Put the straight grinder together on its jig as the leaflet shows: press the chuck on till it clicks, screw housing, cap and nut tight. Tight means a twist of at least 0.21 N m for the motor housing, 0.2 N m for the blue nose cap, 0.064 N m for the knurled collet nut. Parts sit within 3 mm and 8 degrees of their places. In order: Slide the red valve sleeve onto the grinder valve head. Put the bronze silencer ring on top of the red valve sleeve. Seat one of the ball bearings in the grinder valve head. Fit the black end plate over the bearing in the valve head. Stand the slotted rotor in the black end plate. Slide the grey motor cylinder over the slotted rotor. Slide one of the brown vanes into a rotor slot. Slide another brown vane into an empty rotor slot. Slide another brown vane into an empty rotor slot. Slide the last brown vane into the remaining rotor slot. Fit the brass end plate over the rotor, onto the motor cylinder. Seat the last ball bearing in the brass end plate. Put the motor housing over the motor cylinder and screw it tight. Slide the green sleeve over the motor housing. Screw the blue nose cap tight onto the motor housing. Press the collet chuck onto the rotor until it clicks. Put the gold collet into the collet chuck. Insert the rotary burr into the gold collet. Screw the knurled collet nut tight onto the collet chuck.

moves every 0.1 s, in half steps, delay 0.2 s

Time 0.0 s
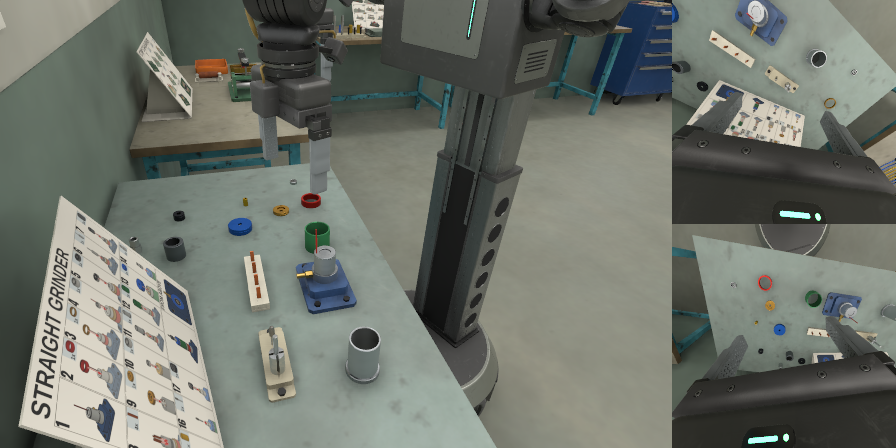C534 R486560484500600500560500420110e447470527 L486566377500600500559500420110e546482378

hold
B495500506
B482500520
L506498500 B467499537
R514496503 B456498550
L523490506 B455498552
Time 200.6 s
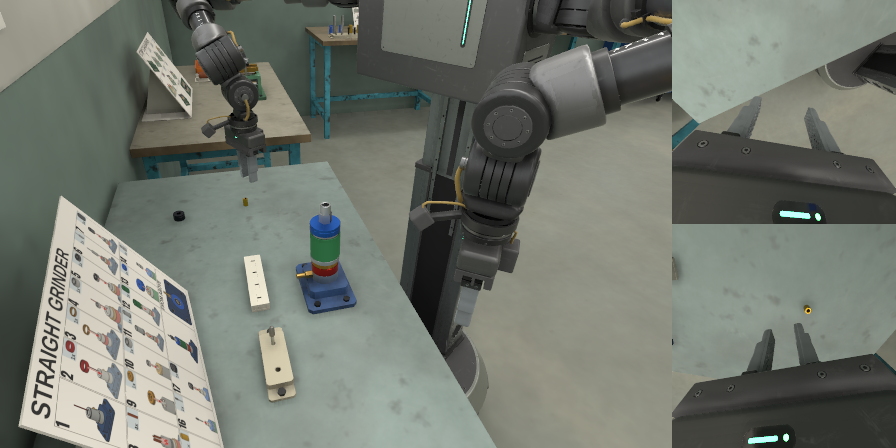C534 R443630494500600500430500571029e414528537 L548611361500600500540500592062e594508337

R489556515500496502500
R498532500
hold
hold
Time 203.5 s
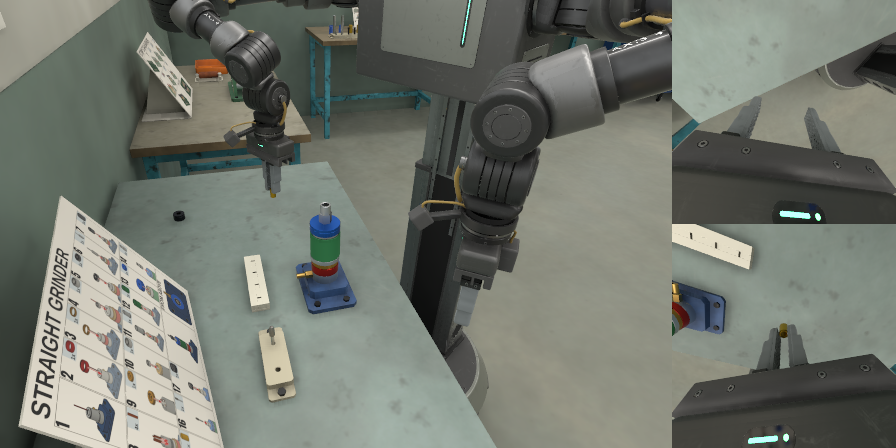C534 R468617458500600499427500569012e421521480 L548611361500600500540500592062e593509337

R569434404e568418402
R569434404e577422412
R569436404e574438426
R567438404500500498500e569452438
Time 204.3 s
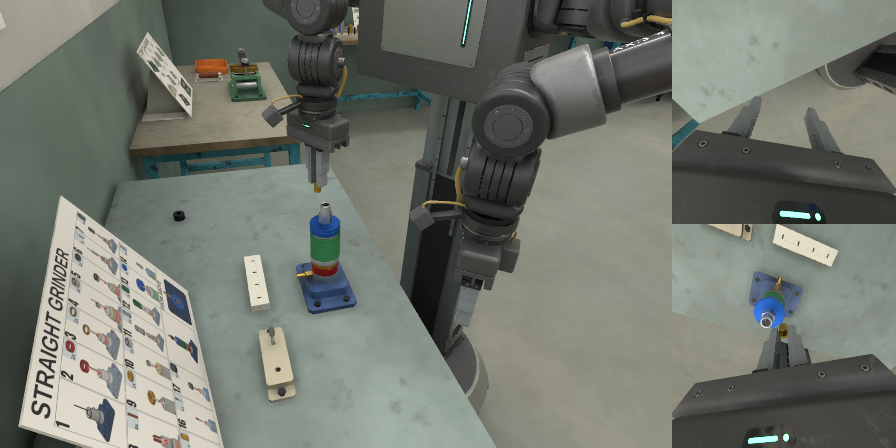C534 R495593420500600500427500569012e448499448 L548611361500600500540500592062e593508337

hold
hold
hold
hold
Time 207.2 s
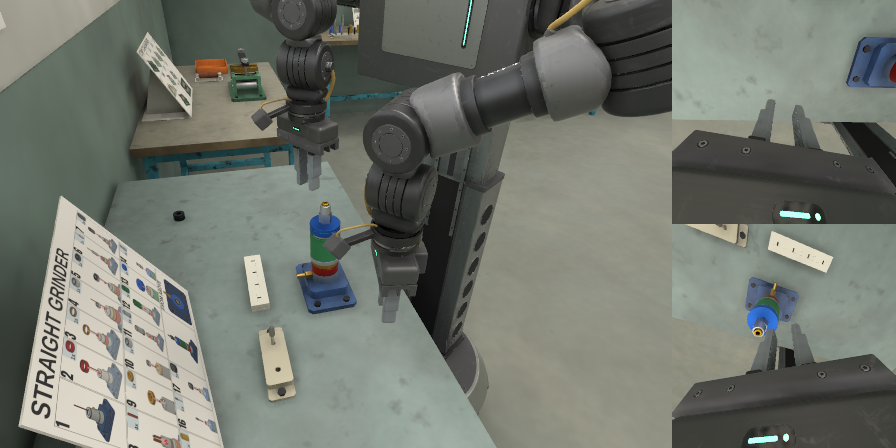C534 R482598429500600499427501569022e436503460 L514621367500600500484500599026e560519346

R400530582 L377536522500442502500
R400530584 L381536522498442502500
R398530584 L385532523498444500500
R398530584e456516622 L407526519498456500500
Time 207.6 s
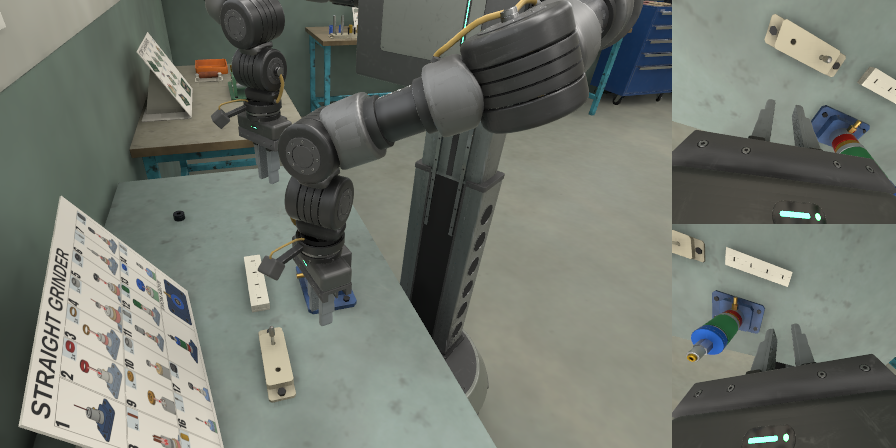C534 R462604446500600499427501569022e421506482 L489628372500600501446500584026e540528359

R404530578 L433518513498470502500
R425522562 L466510503498484502500
R451514542
R476506520
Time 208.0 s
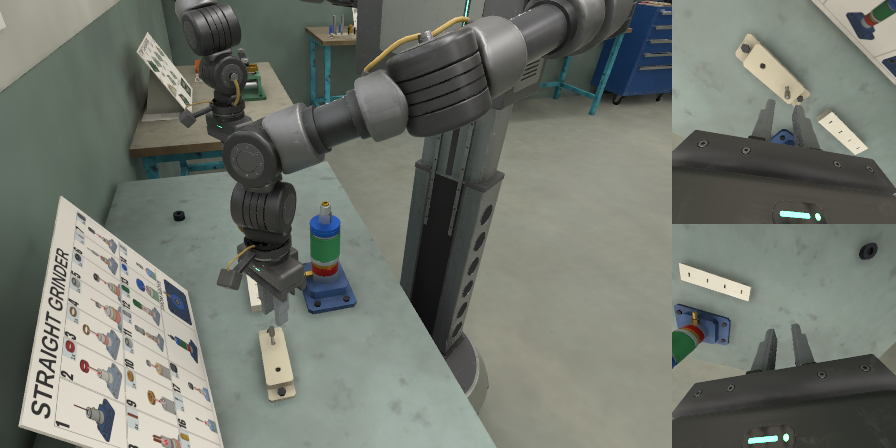C534 R443610462501600499427501569022e413510506 L474633376500600500428500569026e528535373

R490502505502500502500
L500500500
hold
hold
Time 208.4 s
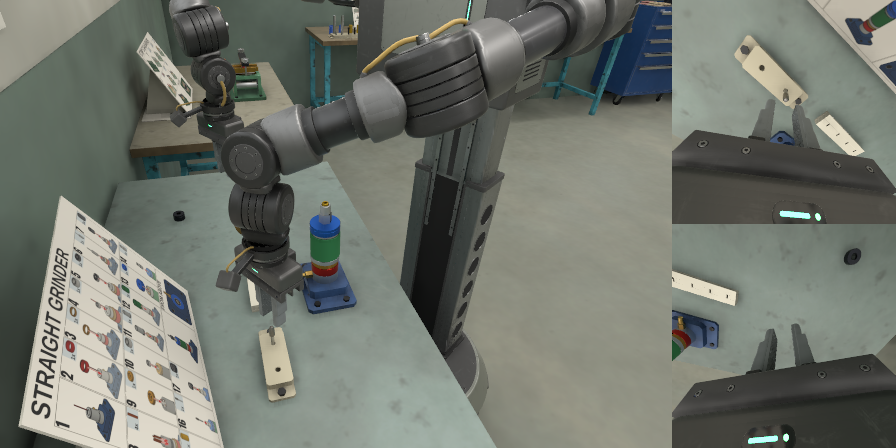C534 R439611464500600500427500569022e413511509 L474633375500600500427500569026e528535373

R502498500 L498512500
L498526498
L498534498
R500500500 L498534498
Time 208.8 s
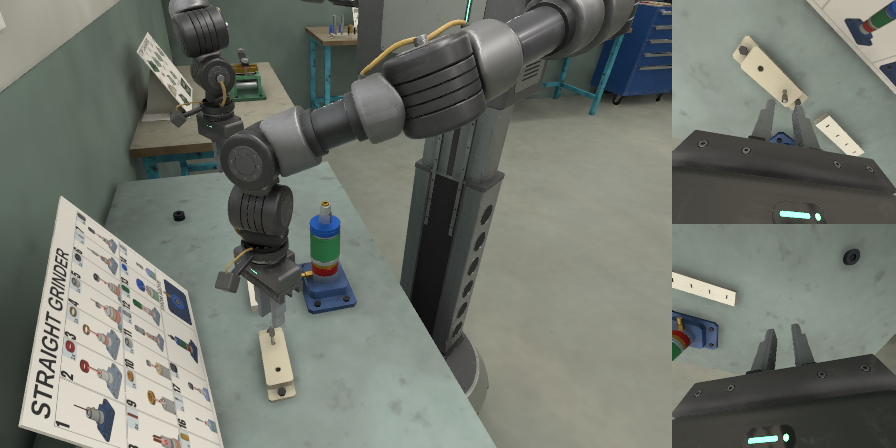C534 R439611464500600500427500569022e413511509 L474635375500600500427500569026e528536374

L498532500
L500526500
L500516500
L502508500500500500474
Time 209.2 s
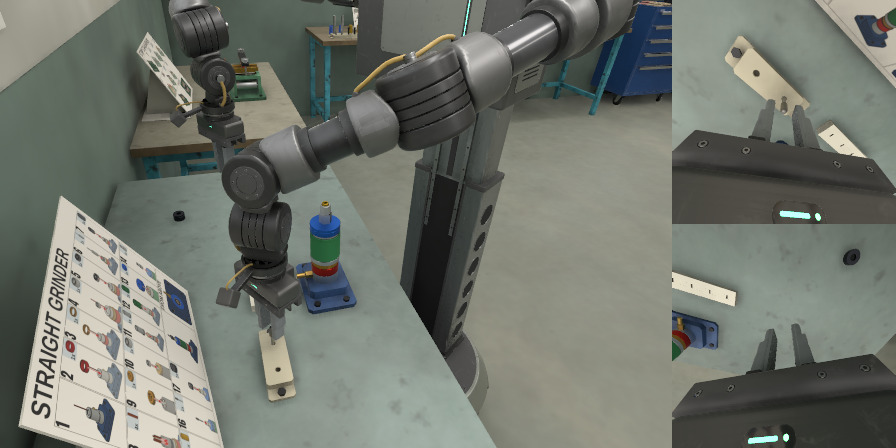C534 R439611464500600500427500569022e413511509 L474641375500600500427500569026e527541377

hold
hold
L500500500
hold
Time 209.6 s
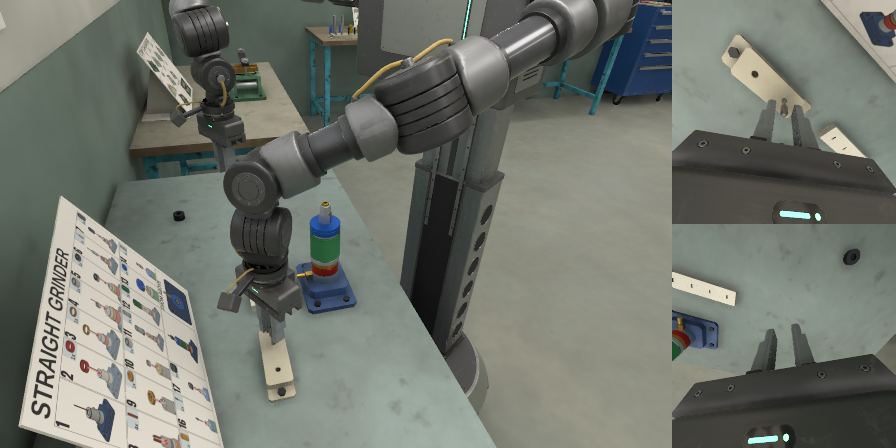C534 R439611464500600500427500569022e413511509 L474643375500600500427500569010e527542378

hold
L500496500
L500472502
L502442506
L514414527
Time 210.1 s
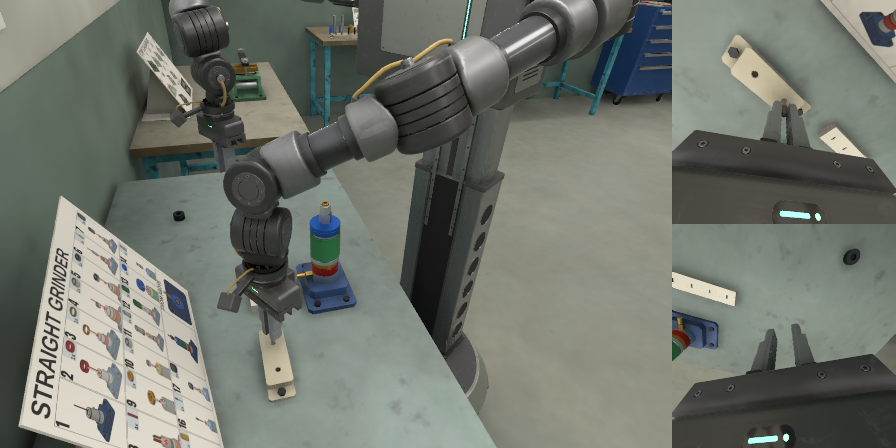C534 R439611464500600500427500569022e413511509 L474642375500600500427500569009e527541377

L528402552
L538400571e521432460
L543402581e510418477
L545404587e503404492
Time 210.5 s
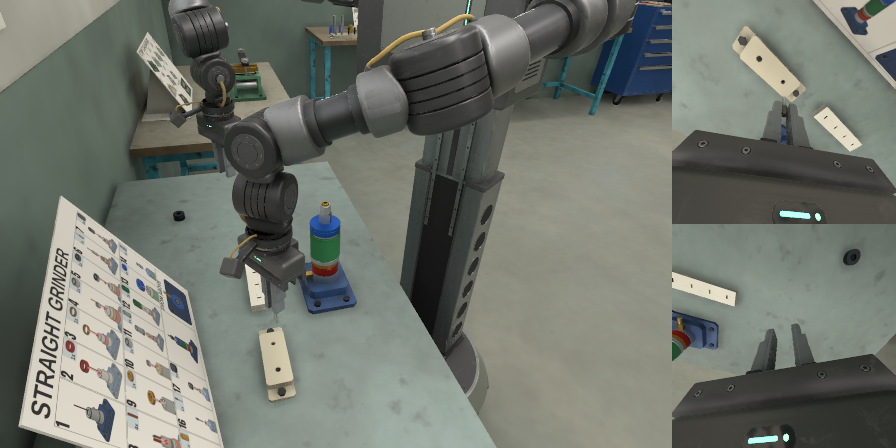C534 R439611464500600500427500569022e413511509 L477625382499600499427500569009e531528368

L545404587e498400500
L547404589e495398512
L547404587e494408521
L545408587e492412529
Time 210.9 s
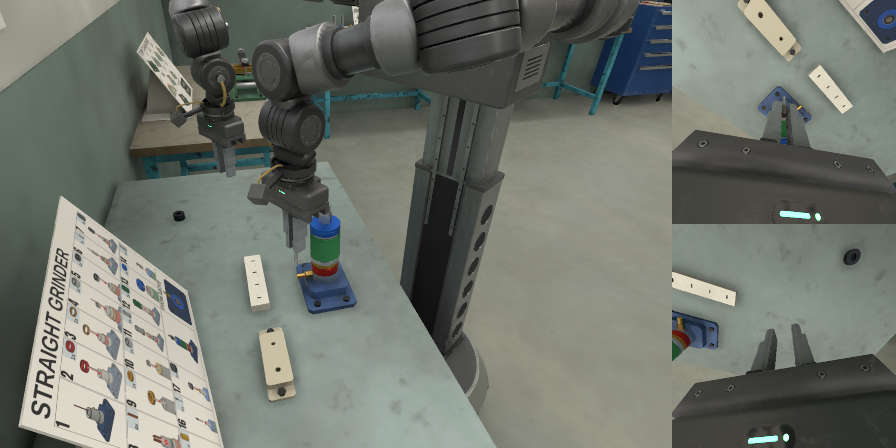C534 R439611464500600500427500569022e413511509 L486605399499600499427500569009e531508367

L543420581e493418533
L531462558e490450529
L517508533
L505522514
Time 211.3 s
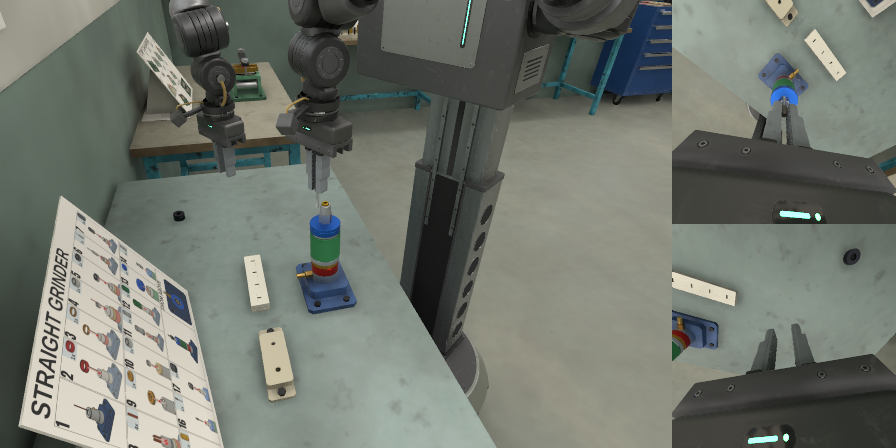C534 R439611464500600500427500569022e413511509 L495588415499600499428500569009e530493373

hold
hold
hold
hold
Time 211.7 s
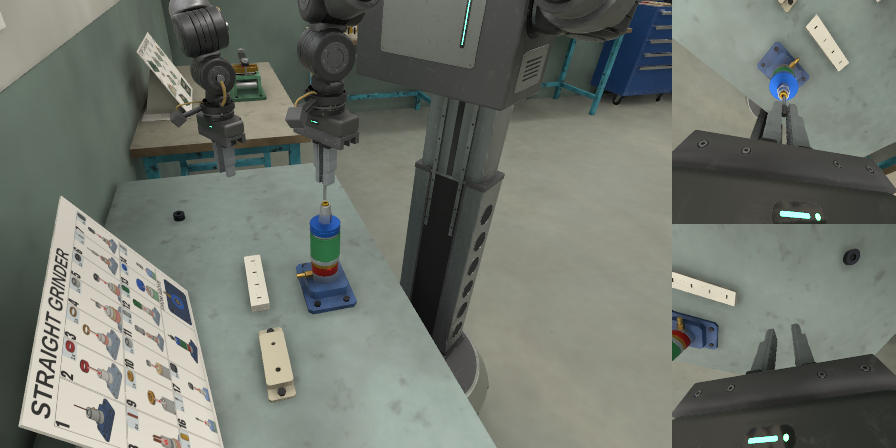C534 R439611464500600500427500569022e413511509 L496591418500600500427500569009e529495374

hold
L500502500
L502506498
L502508500
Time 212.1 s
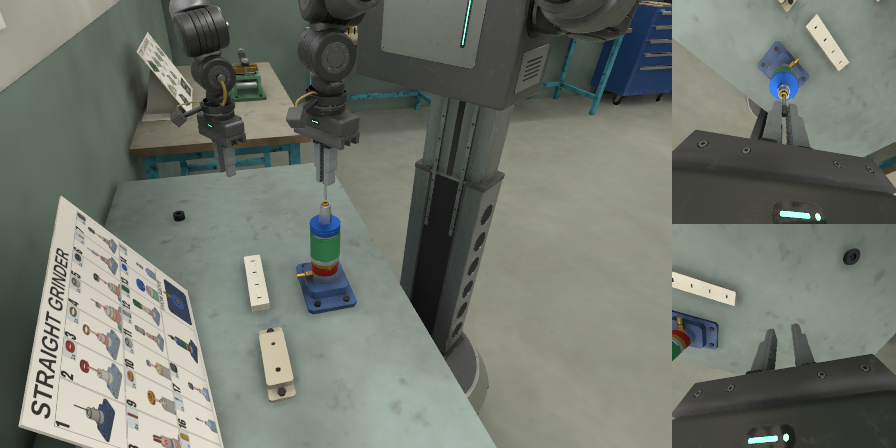C534 R439611464500600500427500569022e413511509 L496591418500600500427500569009e529495374

L502510500
L502508502
L500508500
L500508500
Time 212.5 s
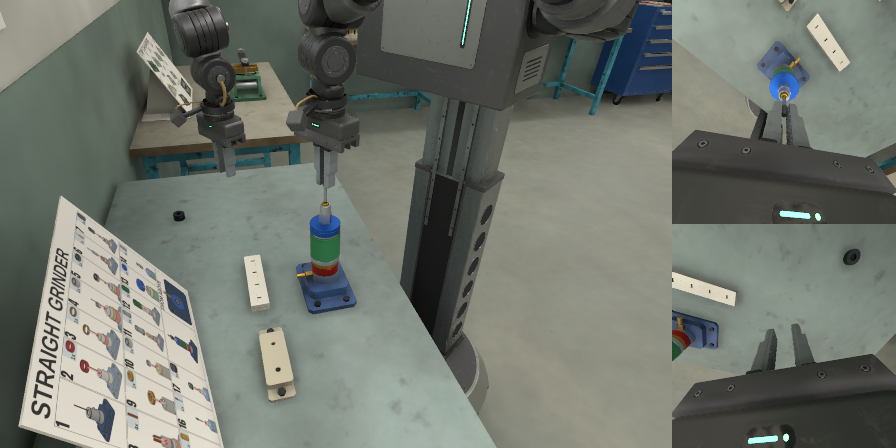C534 R439611464500600500427500569022e413511509 L496592418500600500427500569009e528497374

L500510500
L500510500
L500510500
L500510500
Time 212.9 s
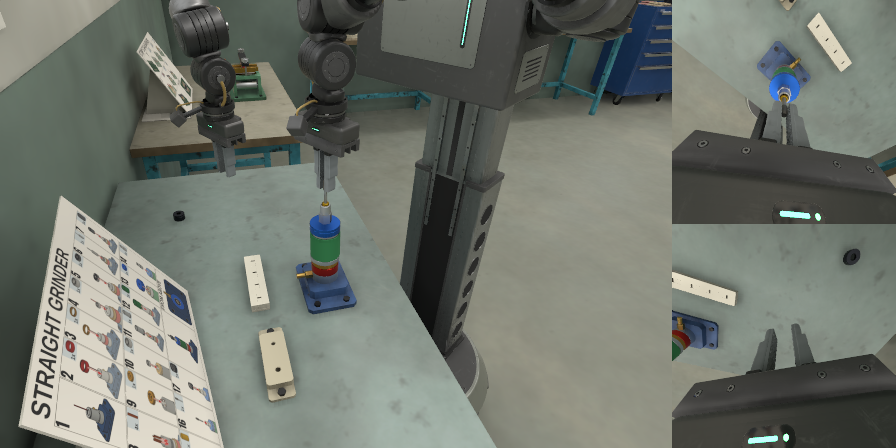C534 R439611464500600500427500569022e413511509 L496594418500600500427500569009e528498374

L502512500
L502512500
L500510500
L500506500
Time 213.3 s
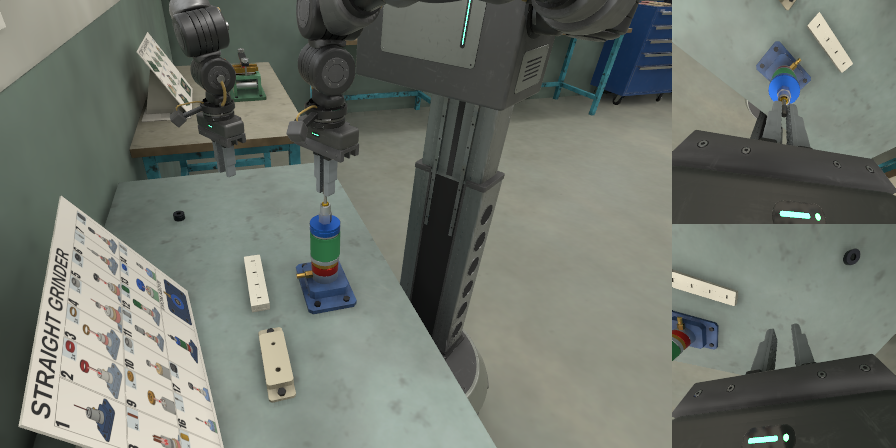C534 R439611464500600500427500569022e413511509 L496597418500600500427500569009e528500374

L500504500
hold
hold
R479518508500500500523 L500500500500500500510
R453538518 L500496500
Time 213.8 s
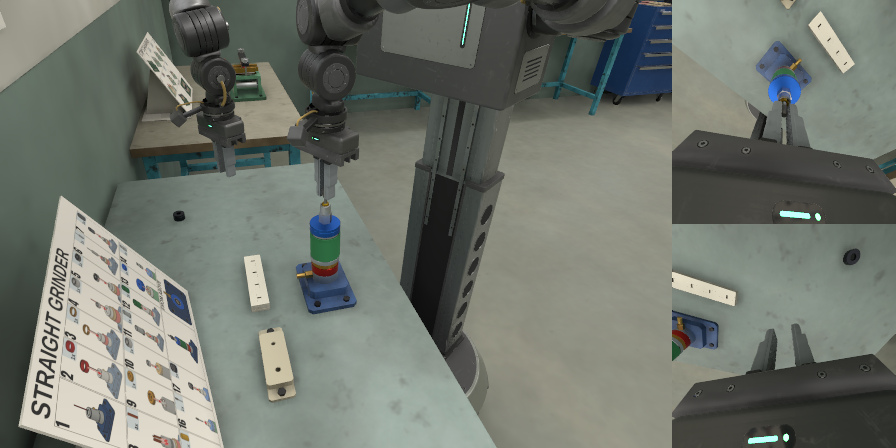C534 R439611464500600500427500569022e413511509 L496598418500600500427500569009e527501374

R426560532 L500472500
R411572537 L504444498
R399580544 L522432476
R399580544e502554546 L548444450
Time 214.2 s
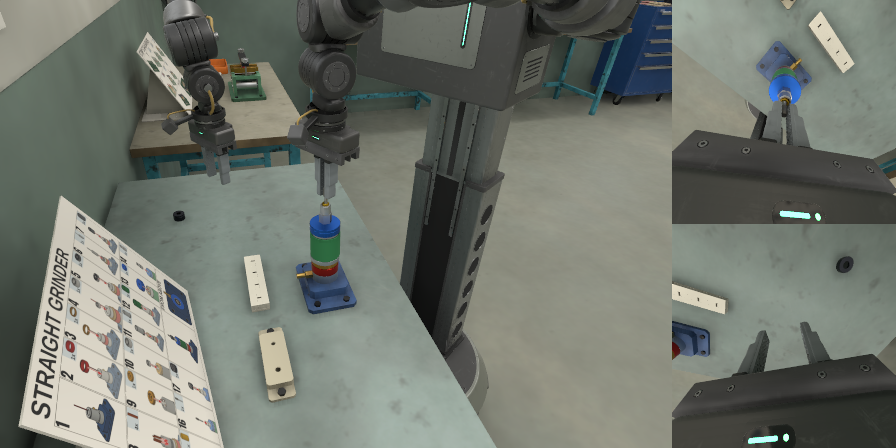C534 R429619468500600501427500569045e412518517 L496594417500600500427500569009e529497373

R401580542e502550530 L572480422
R407576538 L585516407e588504417
R424560528 L590538400e594520416
R443544521 L592540398e602524422
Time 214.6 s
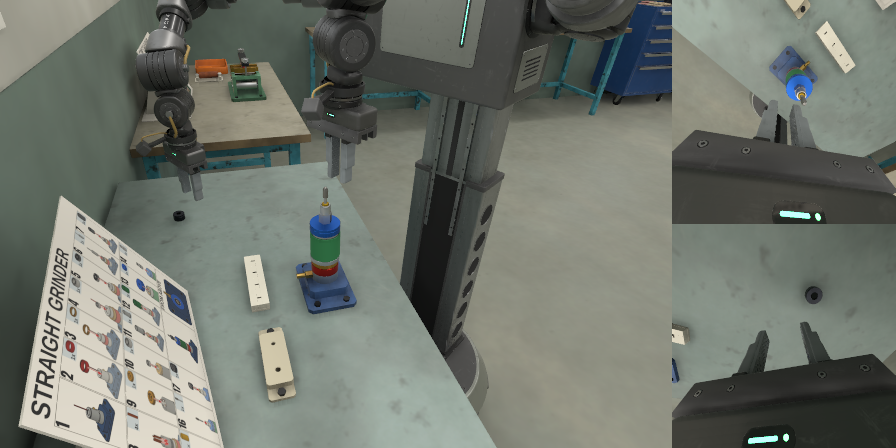C534 R409636477501600501427500569045e412527523 L506586407500600499427500569019e543492361

R471524512 L594542400e611534427
L595538402e619532434
R500498500 L595538402e624532444
L593540402e631532451
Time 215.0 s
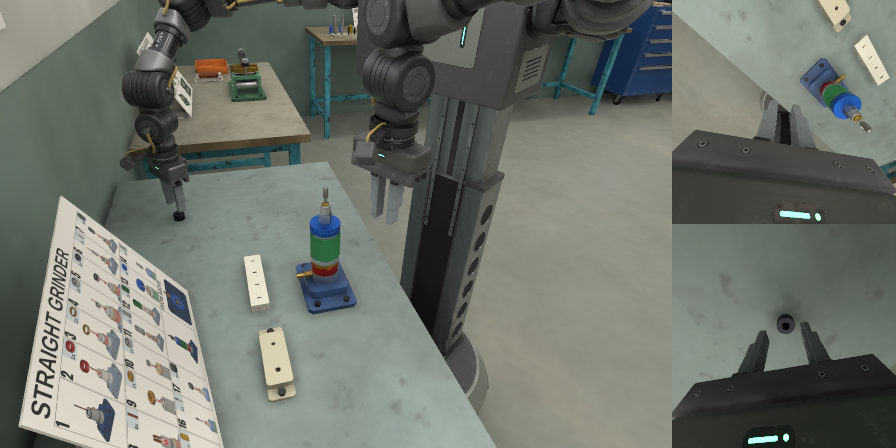C534 R399644481501600500427500569045e413530522 L524594386500600500427500569019e565498346

L587542405e626532464
L581546411e618536474
R500500500 L556550441e573534486
L528550472
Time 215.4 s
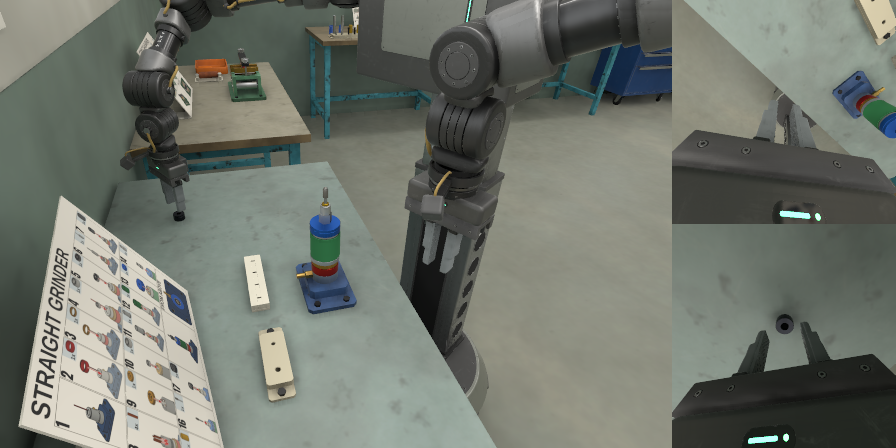C534 R399643481500600500427500569045e413530522 L543603367500600500427500569019e590505338

L505532492
hold
hold
hold
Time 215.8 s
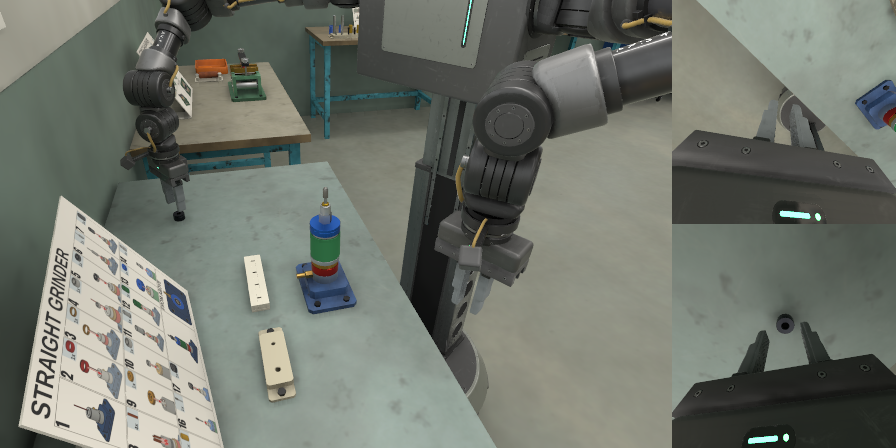C534 R399643481500600500427500569045e413530522 L548611361500600500428500569019e594510337

hold
hold
R502516502
R502532504 L500500502
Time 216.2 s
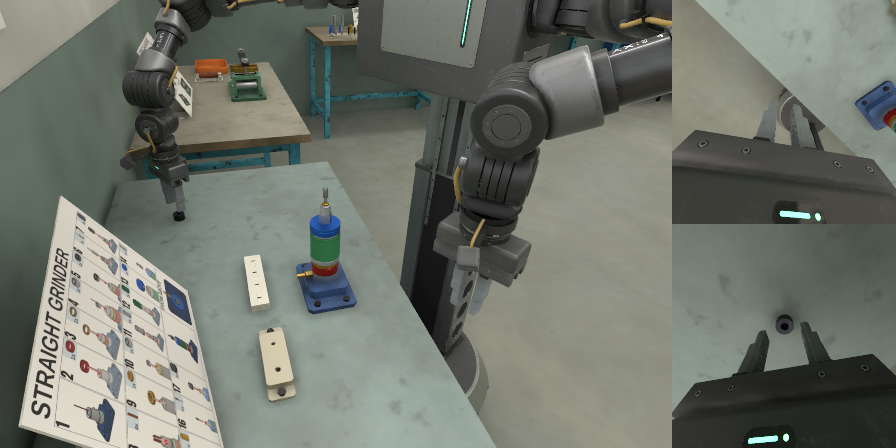C534 R399643481500600500427500569045e413530522 L548611361500600500427500569019e594510337

R502538504
R502532502
R502520502
R500510502500500500476
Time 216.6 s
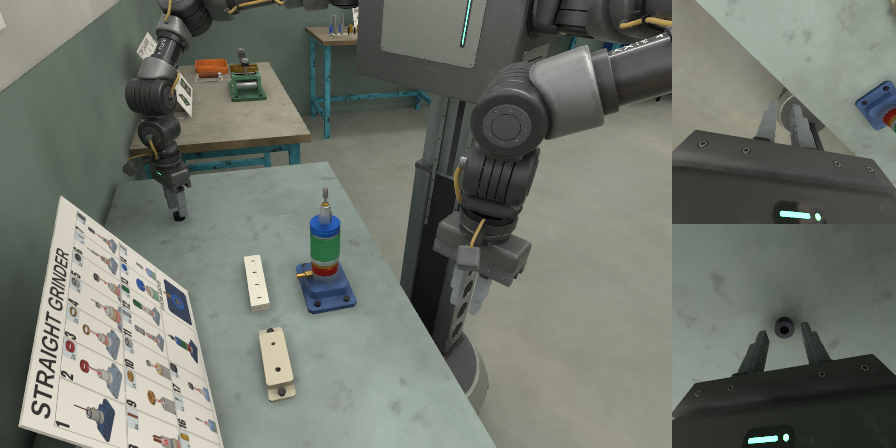C534 R399649481500600500427500569045e413535521 L548611361500600500427500569019e594510337

hold
L500500500
hold
hold
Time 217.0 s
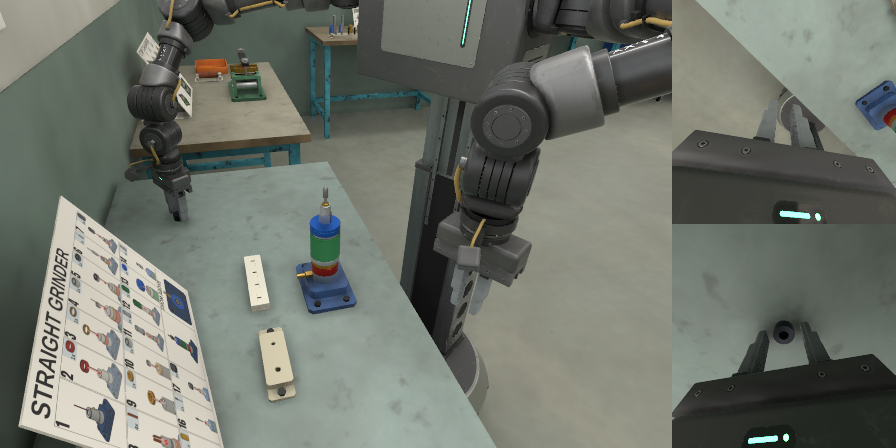C534 R400651481500600500427500569034e414535520 L548611361500600500427500569019e594510337

hold
R504496498
R513476491500492500490e499496514
R527454482498480502500e498486522
R555440465500456502500e494468502
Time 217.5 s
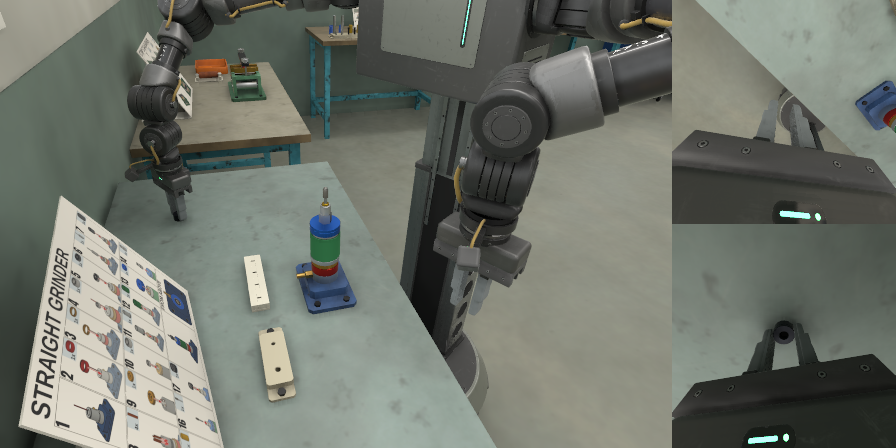C534 R400651481500600500427500568028e414535521 L548611361500600500427500569019e594510337

R582434447500438500500
R597430436502426500500
R599430434502422498500
R601432434500422498500
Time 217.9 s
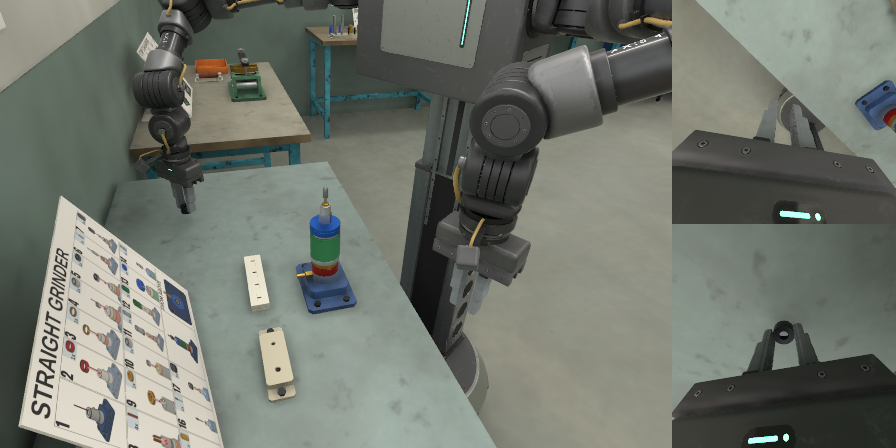C534 R412639473499600499409500541028e412528519 L548611361500600500427500569019e594510337

R599432434500424498500
R599430434500422500500
R601432436502422500500e516452402
R603432434502422500500e526446396
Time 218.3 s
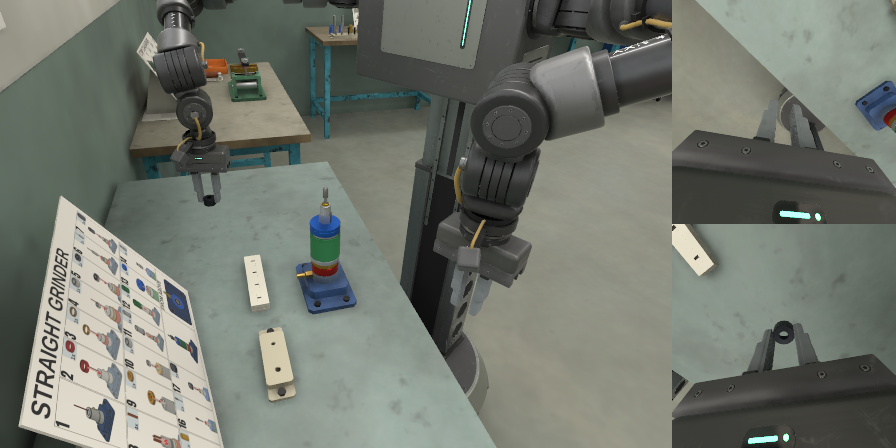C534 R432625460500600499401500488028e413520505 L548611361500600500427500569019e594510337

R601430434500422500500e534448397
R601432436500422500500e540448400
R597432436500424500500e548446402
R601430436500424498500e560442401
